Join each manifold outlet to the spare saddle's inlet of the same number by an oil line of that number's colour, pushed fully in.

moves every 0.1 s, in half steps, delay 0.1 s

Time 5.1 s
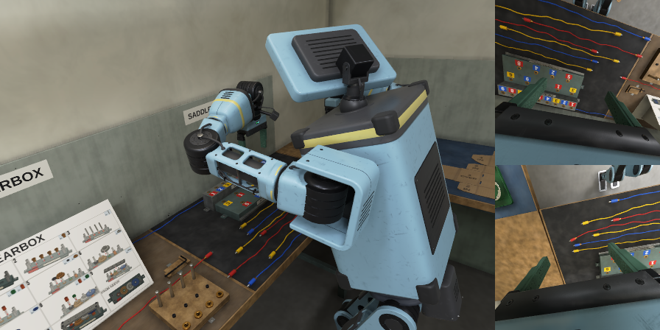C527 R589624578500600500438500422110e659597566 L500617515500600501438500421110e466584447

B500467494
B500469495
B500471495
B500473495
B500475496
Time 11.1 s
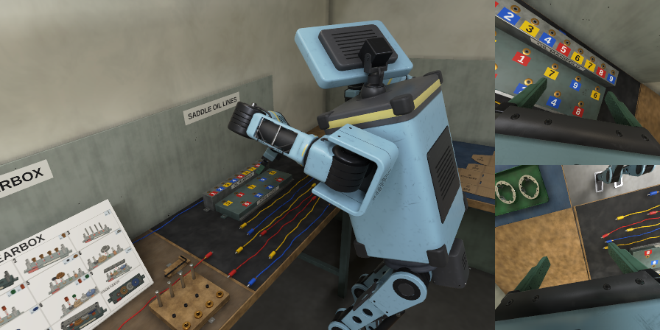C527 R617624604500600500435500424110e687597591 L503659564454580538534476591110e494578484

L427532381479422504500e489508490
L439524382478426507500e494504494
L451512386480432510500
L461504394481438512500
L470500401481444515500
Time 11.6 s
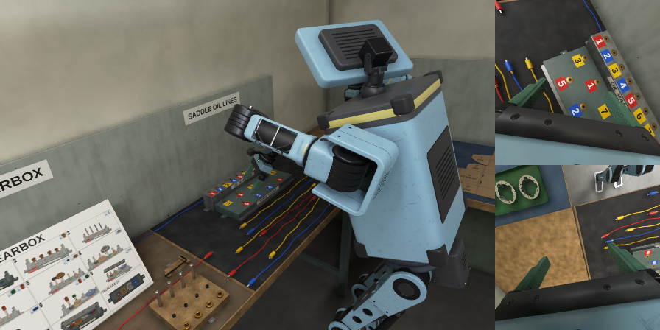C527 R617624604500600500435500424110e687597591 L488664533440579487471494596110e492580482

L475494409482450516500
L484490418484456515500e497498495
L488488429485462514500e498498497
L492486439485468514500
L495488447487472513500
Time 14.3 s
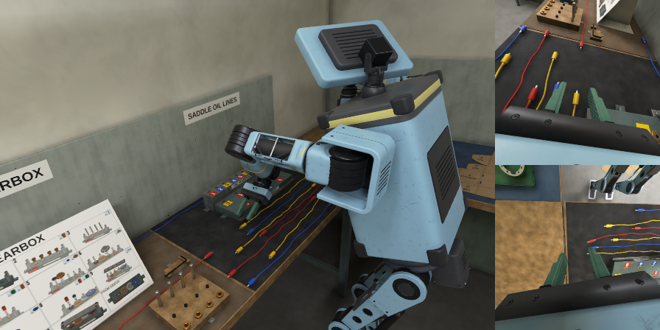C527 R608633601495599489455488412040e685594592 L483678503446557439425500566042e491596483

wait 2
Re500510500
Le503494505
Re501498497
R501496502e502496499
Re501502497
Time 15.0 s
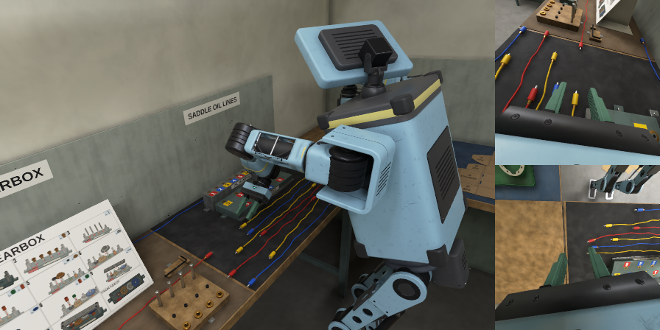C527 R608633601495599489455488412040e685594592 L483678503446557439425500566042e491595484

R500502500e500502500
R484510494498490501500e492480505 L498506501
R468522487494478502500 L500518500
R454526484494470502500 L500516500
R447530479494466502500 L501512497
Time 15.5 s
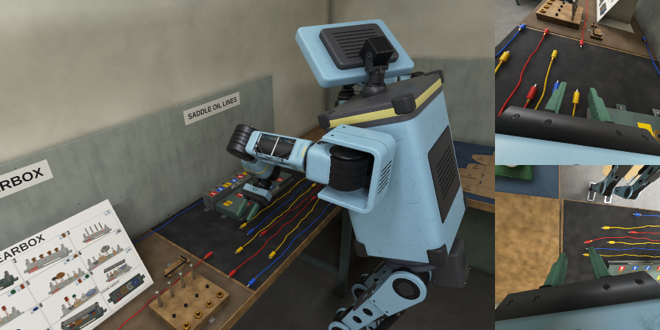C527 R602637599496599485467485407040e681587595 L483681503446557439425500566042e492597484

R443524477498464501500
R443522477499464498500
R444520476500464496500
R448520478503464493500
R452518481505466492500
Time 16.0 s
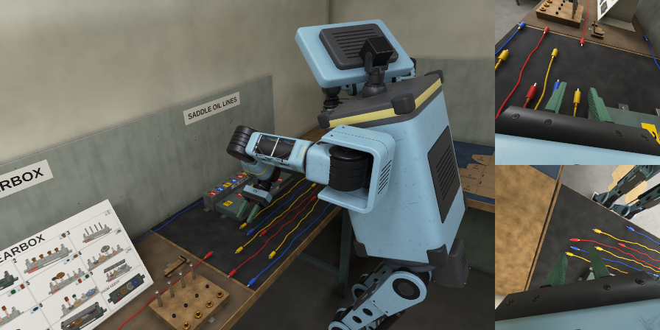C527 R589643593503599484496484401040e665575600 L483681503446557439425500566042e492597484

R456518483506466491500
R463516486510468489500
R466516488510468486500
R470516493512470485500
R476516499514472481500
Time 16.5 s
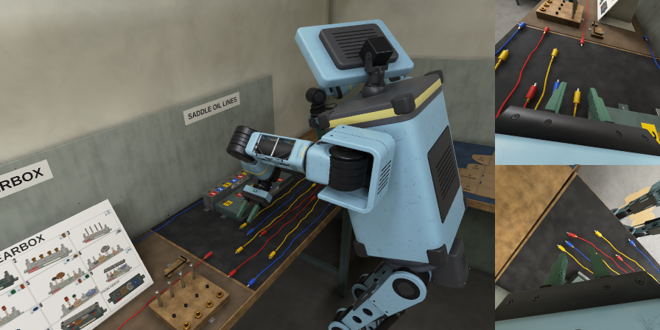C527 R578648589519598496528491404040e638564602 L483681503446557439425500566042e492597484

R482514502516474480500
R485514507516474480500
R488516510518476479500
R491514515519478478500
R492512517519478478500
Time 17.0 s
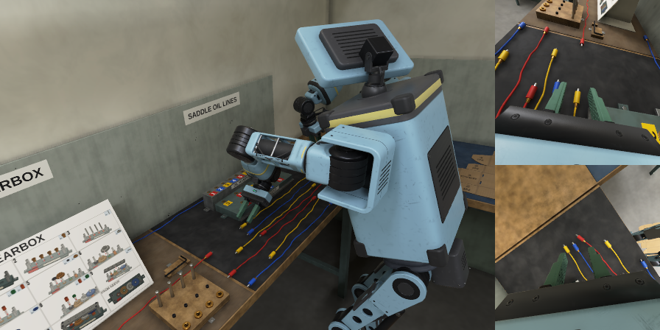C527 R574652592536592518549498413040e618561598 L483681503446557439425500566042e492597484

R494512520521480477500e450528499
R496512524521482477500
R497512525521482477500
R496510527521482477500e517712546
R493514523522482474500e503664531
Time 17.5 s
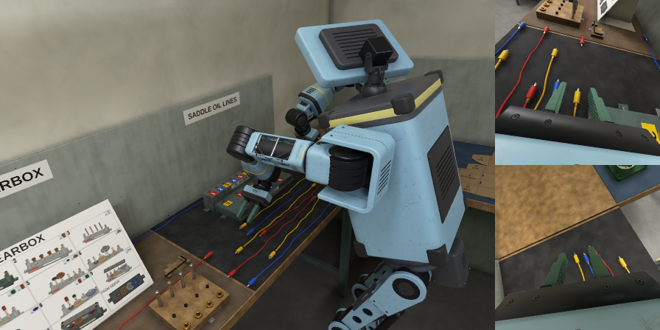C527 R571655596548578541564501423040e609579602 L483681503446558439425500566042e492597484

R499520532526484474500e480596506
R493530523524482478500e466542488
R489548512517484482500
R493570507512490485500 L500502500
R496578505510496489500
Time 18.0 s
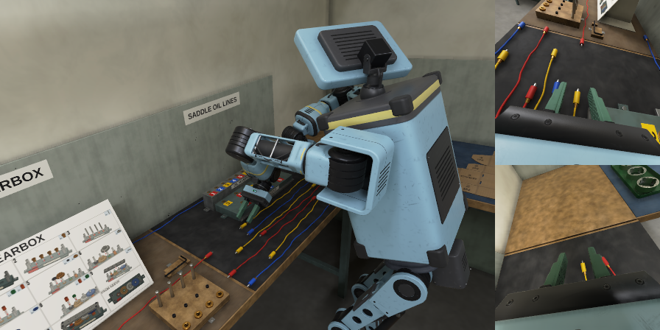C527 R571664602552562558574501433040e604596602 L483682503446558439425500566042e491597484

R493572500
R492558498
R492540495
R495522496506502491500e465502482 Le539476506
R495510496
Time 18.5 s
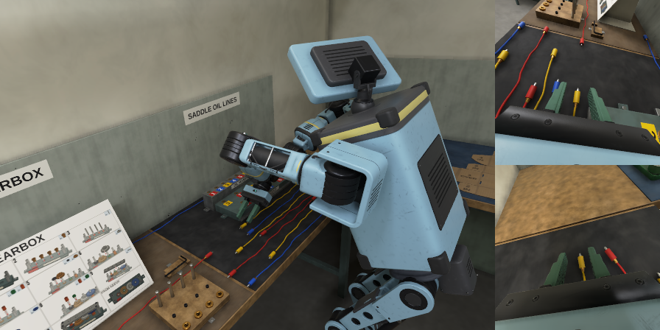C527 R571680603552561560575501434040e602613604 L483681503446558439425500566042e486600483

Re471494480 Le545476507
Re471494480 Le545476507
R494500494507502493500e471488480 Le545474507
Re471490480 Le545474507
Re471490480 Le545474507
Re471490480 Le545474507
Re471490480 Le545474507
Re471490480 Le545474507
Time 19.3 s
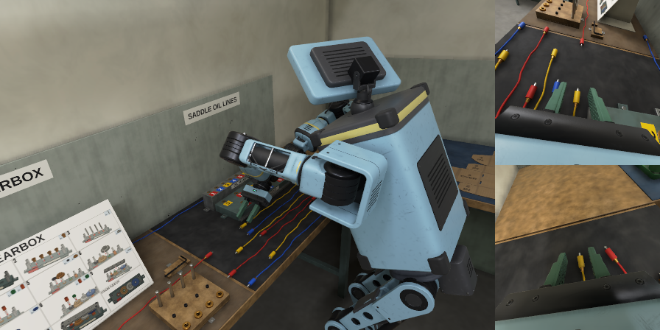C527 R571681603552561560575500434040e602613604 L483681503446557439425500566042e486600483

Re471490480 Le545474507
Re471490480 Le546474509
Re471490480 Le546474509
Re471490480 Le546474509
Re471490480 Le545474507
Re471490480 Le545474507
Re471490480 Le545474507
Re471490480 Le545474507
Re505470497 Le506500501
Re505470497 Le506500501
R500500500500500500500
R500494500497500502500
R500484500494500506500e510478505
R500468500489500509500e521456510
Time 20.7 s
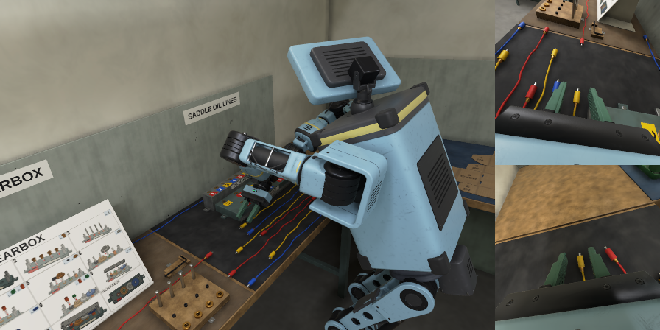C527 R571680603551563559575500434040e603612605 L483681503446557439425500566042e486600483

R502456499484500515500e534442512
R508448497477498519500e554430513
R516446499473498522500e570422513
R528456499472500523500e586430512
R539462499471500525500e605452509
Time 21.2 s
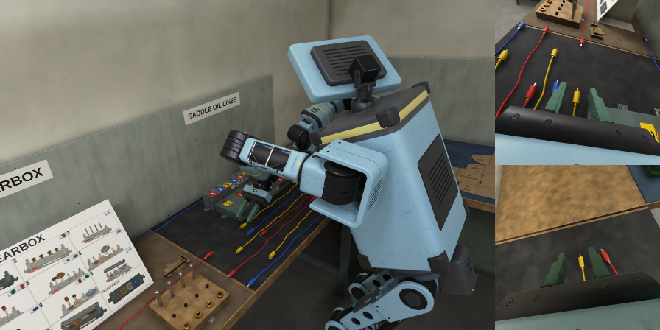C527 R573668603539580546576500435040e619594608 L483681503446557439425500566042e487600484

R547466499471500525500e620480507
R550470501473500524500e628500500 Le497502499
R554478499472500523500
R554472499472500523500
R550466501473500524500
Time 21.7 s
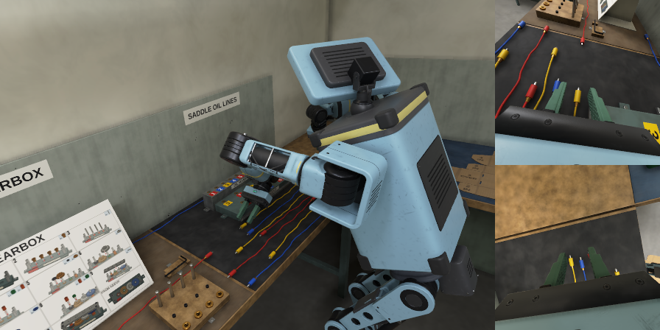C527 R586660602519596522576501435040e653594607 L483681503446557439425500566042e486600483

R552474500472498523500
R547476499475498521500
R539478499479500518500
R529484501484500512500
R517490501490500506500
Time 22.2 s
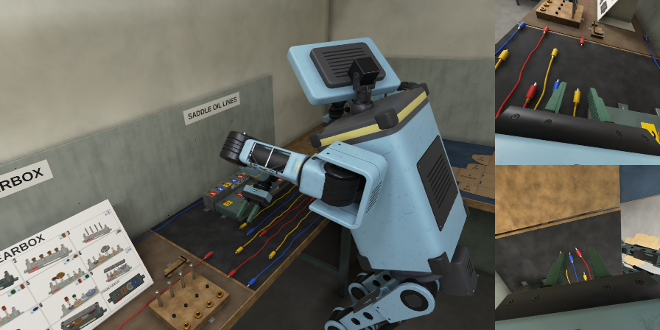C527 R598653602499600500576501435040e676603598 L483681503446557439425500566042e486600483

R507494500
hold
R500500500500500500500
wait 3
R501502502
R504502502500502500500
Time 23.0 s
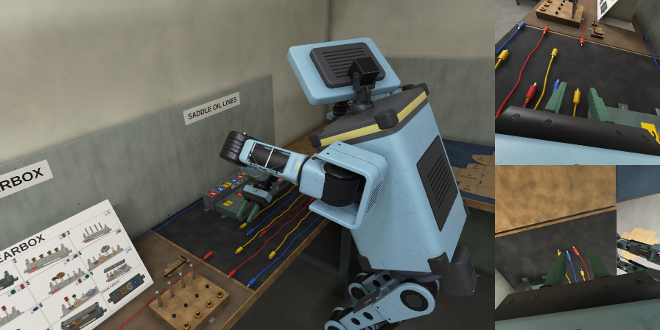C527 R599652602497600497576500435040e678604598 L483681503446557439425500566042e486600483

R504502502500504500500
R505500504500504500500
R505502504500504500500
R508504505500504500500
R508504505500506500500
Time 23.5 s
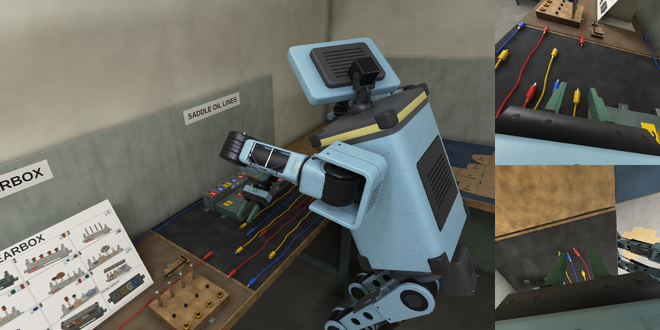C527 R601652603496600497574500433040e679605597 L483681503446557439425500566042e486600483

R509504506498506501500
R510506505497506499500
R510506505497508499500
R510508505498508501500
R510508505498508501500
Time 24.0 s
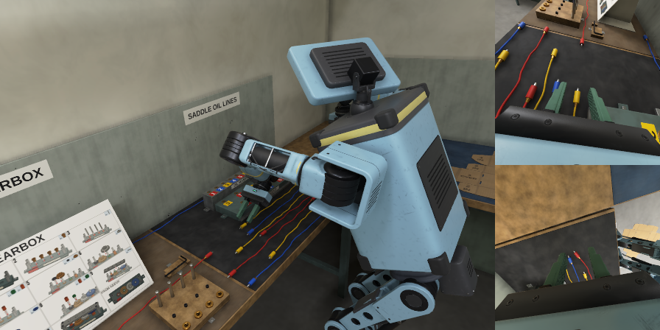C527 R603654604496600495570499428040e682607595 L483681503446557439425500566042e486600483

R509510504497508499500
R508512505497510499500
R508514505497510502500e509508492
R507514503497508502500
R504514500497508502500
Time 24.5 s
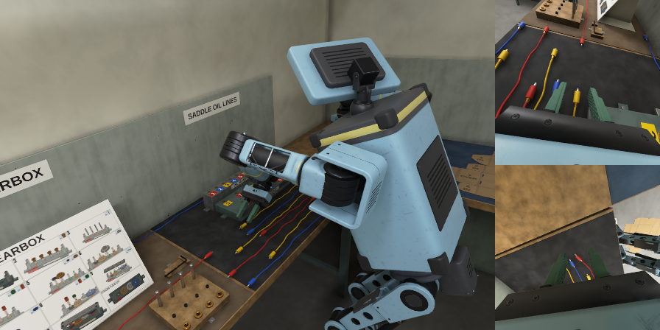C527 R606657605495600493563498423040e684609593 L483681503446557439425500566042e486600483

R502516499494508502500
R499518498494508502500
R495518496494506502500
R491518494493506504500
R489518493493506504500
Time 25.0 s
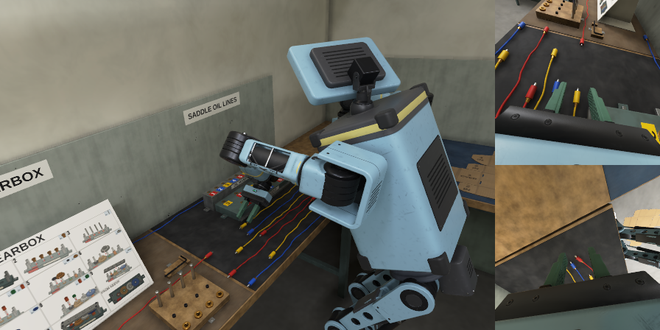C527 R606661605493599489558495419040e684609593 L483681503446557439425500566042e486600483

R486520492492504503500
R482520490494502502500e488494508
R478520488495502503500e486490511
R474518486495500503500e481482515
R470516486494498502500
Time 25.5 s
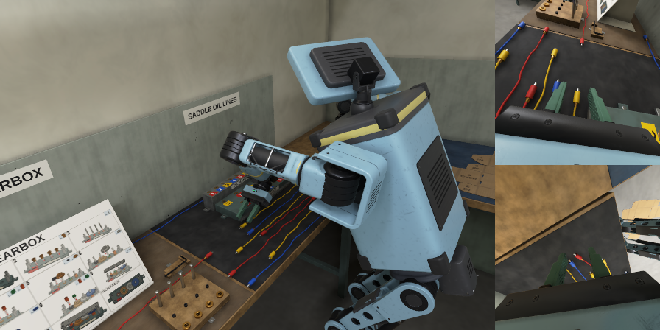C527 R601667602489598483556492417040e681607596 L483681503446557439425500566042e487600483

R469516484494498502500
R466514484494498502500
R465512482496496500500
R463510483498494501500
R462508484498492501500
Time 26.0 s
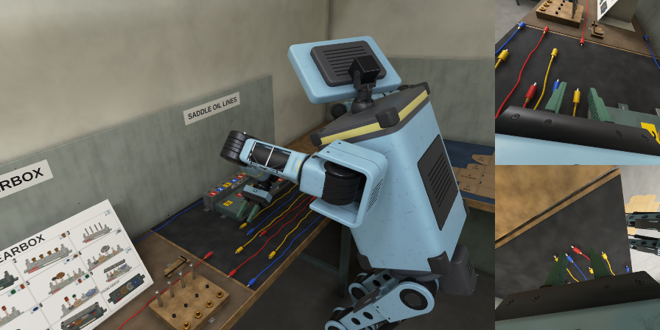C527 R593670598489597478558488419040e674603600 L483681503446557439425500566042e487600484

R462506484499492498500
R463504483501492497500
R463502483502492499500
R464502485503490498500
R467500485505490497500
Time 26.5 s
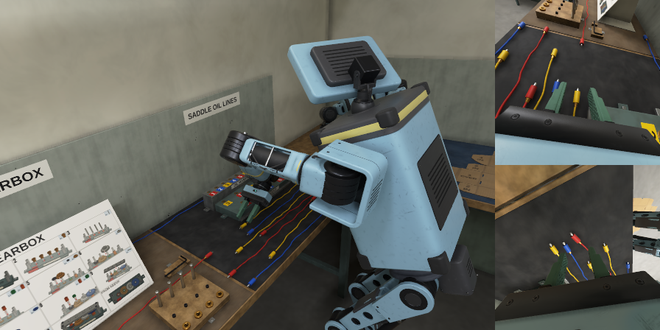C527 R582672593492597477564487424040e659597606 L483681503446557439425500566042e487600483

R469498489507492496500
R470496490508492495500
R472496494508490495500
R476496496508490495500
R480494498510492494500
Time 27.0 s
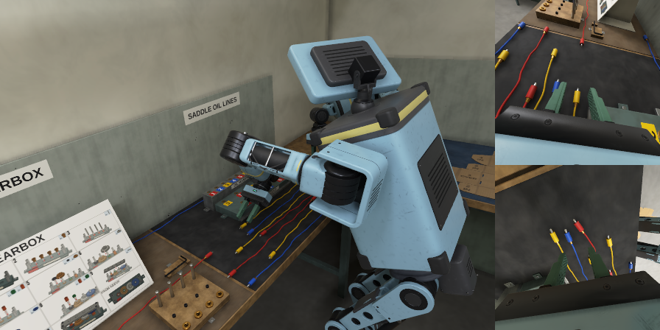C527 R574671591499599484570489429040e646592608 L483681503446557439425500566042e487600483

R481494500512494492500
R483492504513494494500
R487492506513494494500
R488492508513496494500
R490490511513496494500
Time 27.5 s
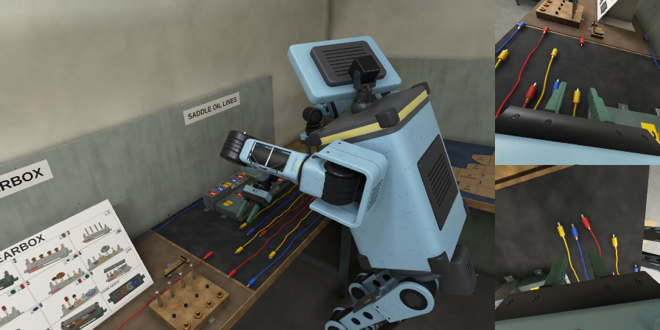C527 R569669592506600495574492433040e637588608 L483681503446557439425500566042e487600483

R493490511512496492500
R495490510512496492500
R496490512513498494500
R497490514513498494500
R499490513511498495500
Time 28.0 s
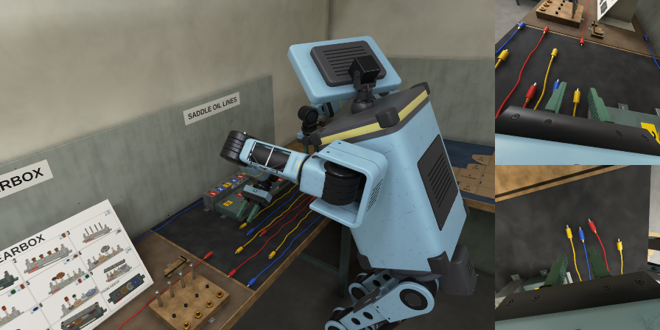C527 R568667594511599506575495434040e632584608 L483681503446557439425500566042e487600483

R499490513511500495500
R500490514510500496500
R500492512510500496500
R501492509508500497500
R501494509505500497500
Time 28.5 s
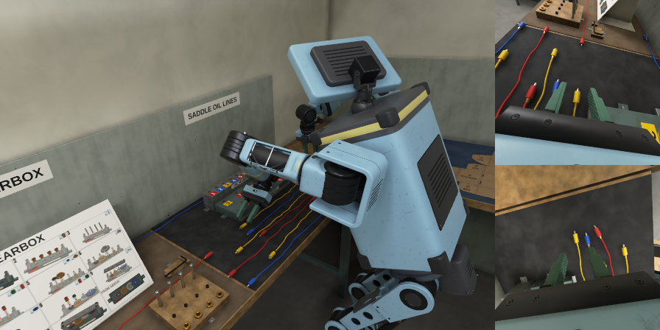C527 R568664598515597516575499434040e628581606 L483681503446557439425500566042e487600483

R501494509505500497500
R500496507
R499498503503500501500
hold
R500500500
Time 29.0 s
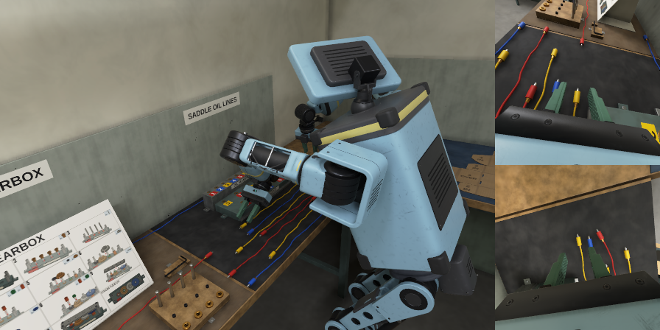C527 R568663600517597519575500434040e628580606 L483681503446557439425500566042e487600483

hold
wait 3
R498500497
hold
hold
hold
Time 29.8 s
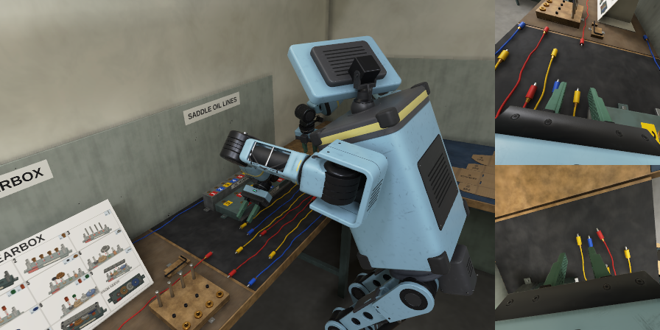C527 R567663599516597519575500434040e627580606 L483681503446557439425500566042e487600483

hold
R501498502
R504496507502502499500
R510492512
R515490519504504500500
R519486523506504498500e517484496
R524482527506506498500e520480494
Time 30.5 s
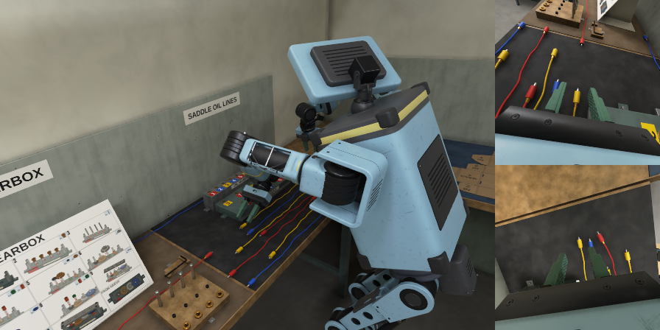C527 R570661602517596521574502433040e630579606 L483681503446557439425500566042e487600483

R527478531506506498500e526480493
R533480533506508498500e533484493
R539474535506510498500e537484491
R542472537506510498500e541482490
R547472537508512497500e545484488
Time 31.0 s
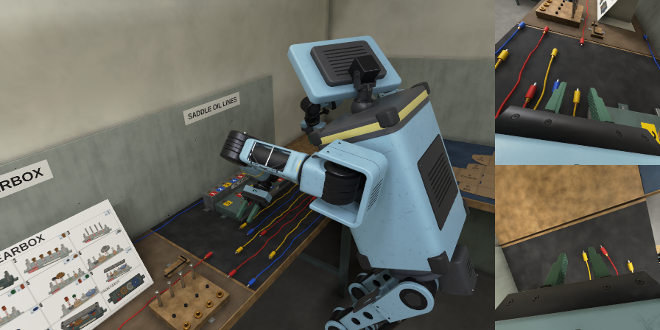C527 R578655611520595525569504428040e640574604 L483681503446558439425500566042e487600483

R550470537509512499500e548484486
R555474534506512498500e554490487
R556470533506512501500e557488485
R560476531503514501500e556494483
R561478525503514501500e556500483
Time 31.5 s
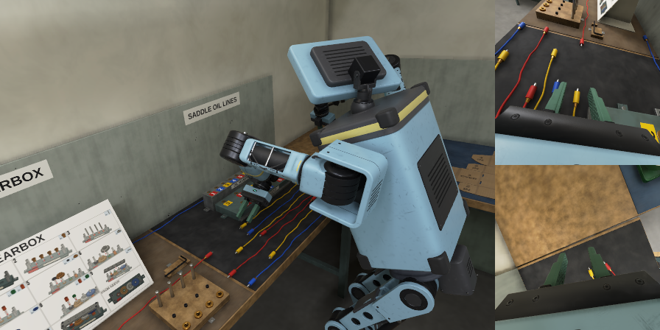C527 R593648620523593528561509421040e654571600 L483681503446557439425500566042e487600483

R561482521501514502500e558506482
R557484516499514503500e558508482
R556492510498512504500e555516482
R551496506498510504500e553520483
R548502501495510503500e550526485
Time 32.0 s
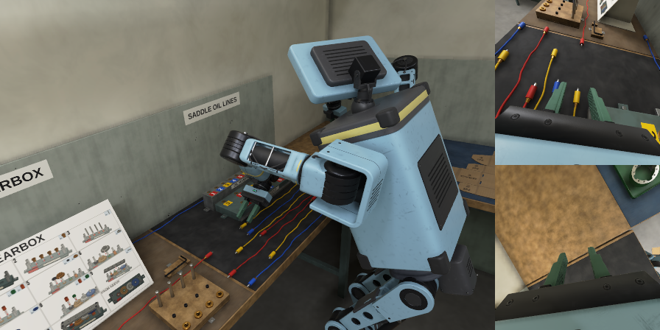C527 R608644625523594524550510414040e670575595 L483681503446557439425500566042e487600483

R541506498493508504500e546530487
R535510495493506507500e542536488
R527514490493504507500
R517518487490502506500
R511518484490500506500e524544497
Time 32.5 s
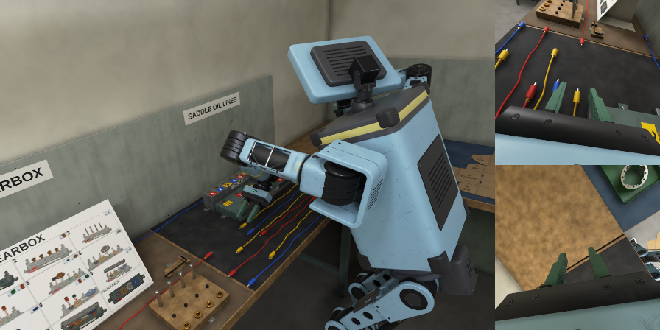C527 R617646623519597517545507411040e681585592 L483681503446557439425500566042e487600483

R504518483490498506500e521548499
R495520482491494508500e513548501
R490520480490492506500e508548505
R483518480491492508500e502546506
R477518479492490505500e496544509
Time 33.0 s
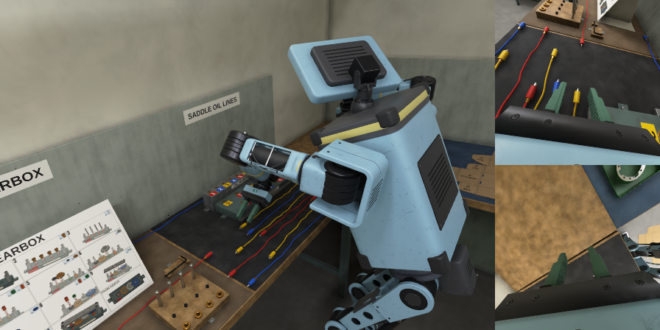C527 R617651619512599509548502412040e684595592 L483681503446557439425500566042e487600483

R474514478492488505500e491542513
R473510479494488506500
R469508482494486506500
R469506482495486503500
R468504483496486505500e480526513
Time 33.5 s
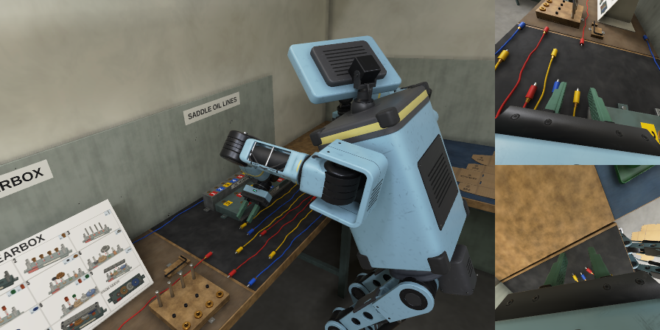C527 R609655613506600503558499419040e681608596 L483681503446557439425500566042e487600483

R469502482498486504500e480514513
R470498483499486503500e480512513
R473500484498486501500e478516514
R475494487498486501500e480508513
R478498488498488501500e480508510
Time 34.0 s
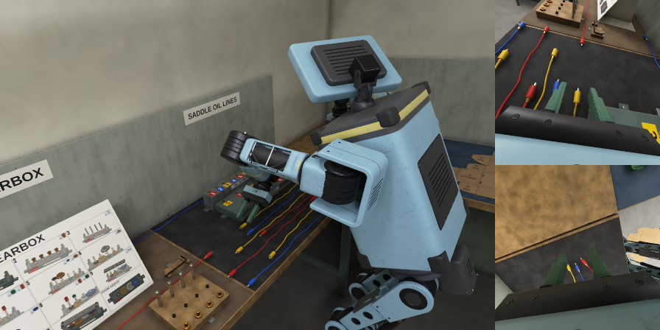C527 R601655608503600502568499427040e675611599 L483681503446557439425500566042e487600483

R479496490501490502500e482506509
R483496492501492502500e484502508
R486498492500492500500e486504509
R489496493500494500500e487502506
R491496496502496499500
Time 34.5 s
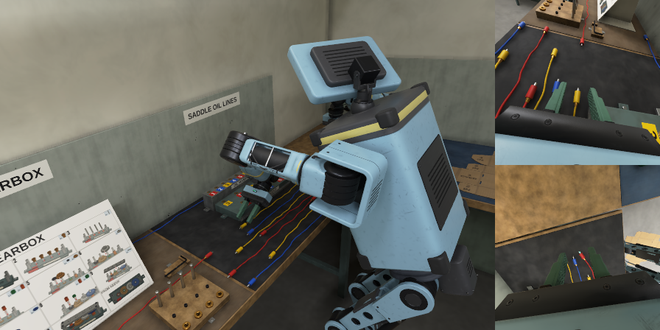C527 R596654606502600502575499433040e671613601 L483681503446558439425500566042e486600483

R494498499
R497502499500498500500
R499500498
hold
R500500500
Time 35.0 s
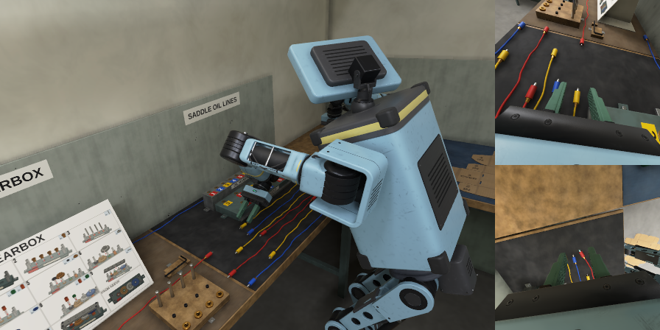C527 R595653605503600503576500435040e670613602 L483681503446557439425500566042e487600484

hold
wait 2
R502500503
R504500502
hold
hold
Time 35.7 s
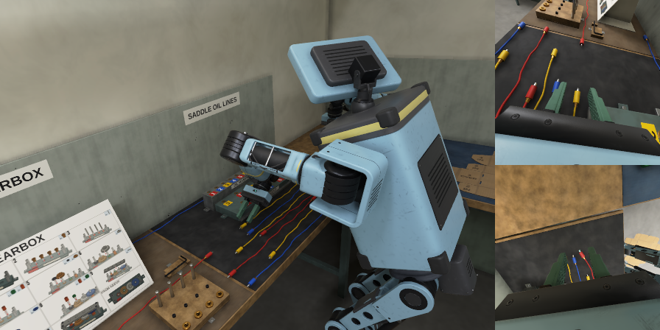C527 R596653606502600503576500435040e670613602 L483681503446557439425500566042e487600484

hold
R496502500503500498500
R488508500506500494500
R477518498512500490500
R469524496518500484500
R461530494523500481500e419524525
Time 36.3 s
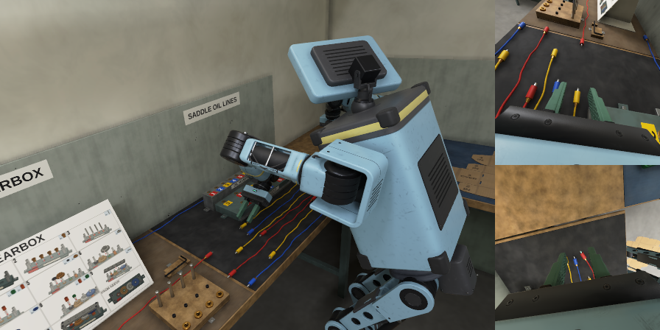C527 R593656605508599509576500435040e662618605 L483681503446557439425500566042e487600484

R455532493525502477500e409512525
R455532493527502476500e404500521
R455530493527500478500e404482516
R455534493525500477500e400468514
R454532491527500476500e390462506
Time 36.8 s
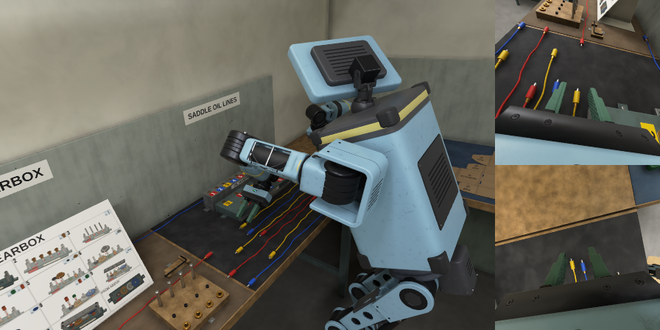C527 R582664604526592530575500434040e641618609 L483681503446557439425500566042e487600484

R455532493527500476500e386464496
R458532494527500476500e388472488
R468536494525500477500e400484481
R479536497523500481500e415490478
R490538499520500483500e431496477
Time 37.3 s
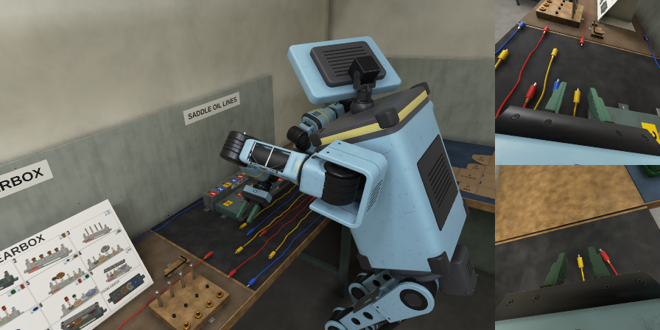C527 R570673602546571553575500434040e608609606 L483681503446557439425500566042e487600483

R497540499518500484500e441504478
R498528501514500489500e455500481
R503522501509500492500e471502488
R503508501505500497500e486498492
hold
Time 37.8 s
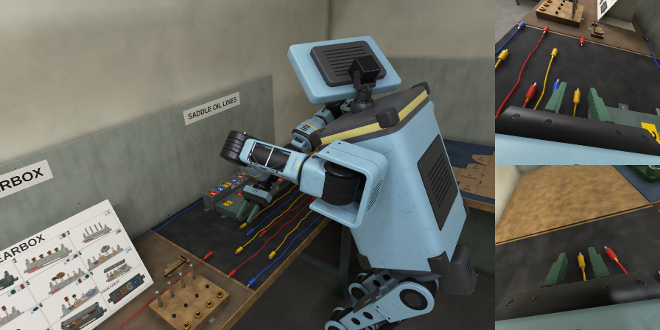C527 R570681602554558561575500434040e598610603 L483681503446557439425500566042e487600483

hold
R500502500
R500500500500500500489 L500500500500500500489
R500506500 L499502503
R499512498500500500480e491498496 L499506506500500500482
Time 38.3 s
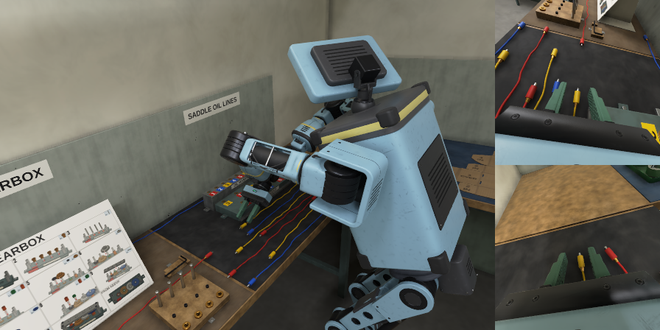C527 R570681602554557562575500434031e597610602 L483681503446557439425500566032e487600484

R499518498e487494494 L497512507
R500518500e487496494 L497514507
R500520500e491504496 L498518504
R502524499e493512497 L500524500
R500522500 L500520500
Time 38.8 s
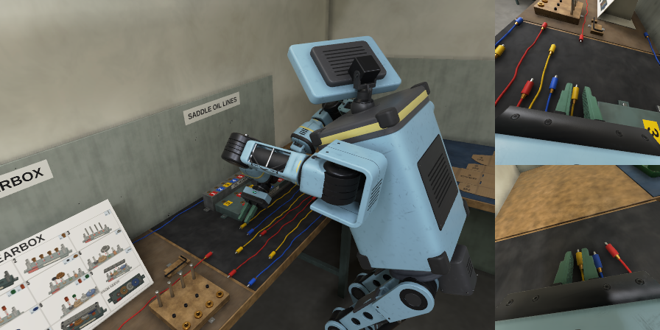C527 R570686602554557562575500434018e594610601 L483684504446557439425500566021e487603485

R500518500 L499516503
R500512500 L500512500
L500506500
hold
hold
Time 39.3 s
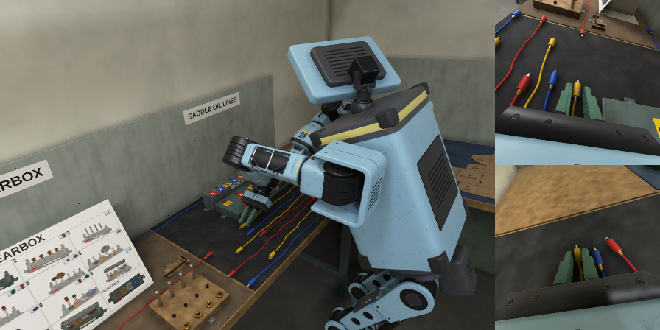C527 R570689602554557562575500434018e594612600 L483688504446557439425500566021e488606485

R500500500500500500482 L500500500500500500479
hold
hold
hold
hold
R499492498 L501492502
